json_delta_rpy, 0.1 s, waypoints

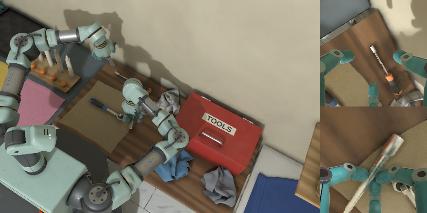R 487 -71 24, 0 0 -100, -39 92 0, 8, tips 0 -17 133, 10 6 131, -3 5 133. L 645 167 151, 31 -1 -95, 95 -1 31, 69, tips 0 43 146, 37 -21 146, -37 -21 146. Base. Camera -85 -412 1232, 49 18 -85, 49 -87 10

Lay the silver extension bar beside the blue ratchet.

{"right": {"position": {"x": 0.1, "y": -0.2, "z": 0.0}, "grip": 0.00, "thumb": {"thumb_x": 0.0, "thumb_y": 4.4, "thumb_z": -2.4}, "index": {"index_x": -1.3, "index_y": -0.7, "index_z": -0.7}, "middle": {"middle_x": 3.5, "middle_y": -5.3, "middle_z": -3.7}}, "left": {"position": {"x": 0.1, "y": 0.2, "z": -0.5}, "rotation": {"roll": 0.2, "pitch": 0.1, "yaw": -0.4}, "grip": 0.48, "thumb": {"thumb_x": 0.0, "thumb_y": -0.3, "thumb_z": -0.1}, "index": {"index_x": 0.4, "index_y": -0.1, "index_z": -0.1}, "middle": {"middle_x": -0.4, "middle_y": 0.0, "middle_z": -0.1}}, "base": {"forward": 0.7, "left": -0.2, "turn_left": 0.0}}
